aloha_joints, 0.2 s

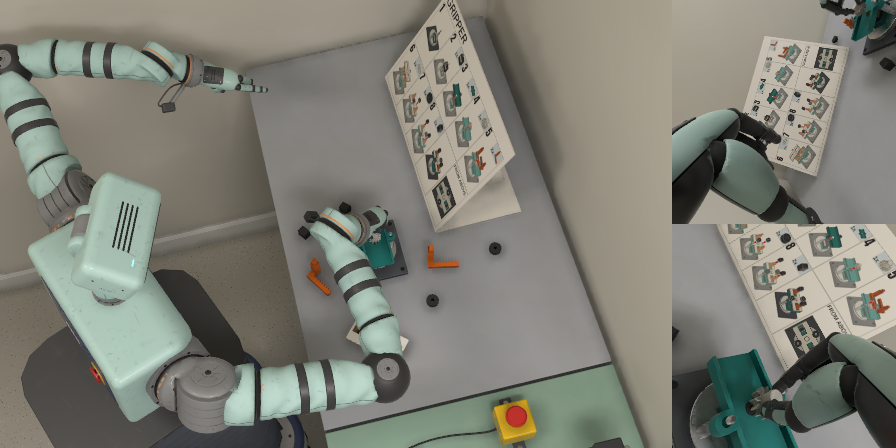R joints 74 47 -63 111 74 -99 102, 525 -81 101, 3 0 -100, 99 10 3, 3, tips 13 29 104, 13 51 105, 5 38 53. L joints 35 104 -23 127 91 -36 9, 478 302 223, 46 8 -89, -63 73 -26, 61, tips 13 11 103, 13 -89 104, 5 -37 63. Torso joints 245. Base. Camera 74 -784 1838, 21 40 -89, 81 -59 -7
[0.609, 1.821, -0.398, 2.211, 1.586, -0.626, 0.152, 0.75, 0.013, 0.011, 0.103, 0.013, -0.089, 0.104, 0.005, -0.037, 0.063, 1.299, 0.818, -1.092, 1.935, 1.294, -1.721, 1.784, 0.03, 0.013, 0.029, 0.104, 0.013, 0.051, 0.105, 0.005, 0.038, 0.053, 0.245, 0.000, 0.000, 0.000]

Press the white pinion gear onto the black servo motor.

[0.609, 1.822, -0.398, 2.212, 1.585, -0.626, 0.154, 0.75, 0.013, 0.010, 0.103, 0.013, -0.089, 0.104, 0.005, -0.037, 0.063, 1.299, 0.819, -1.092, 1.936, 1.299, -1.723, 1.785, 0.00, 0.014, 0.036, 0.102, 0.014, 0.044, 0.103, 0.005, 0.038, 0.053, 0.245, 0.000, 0.000, 0.000]
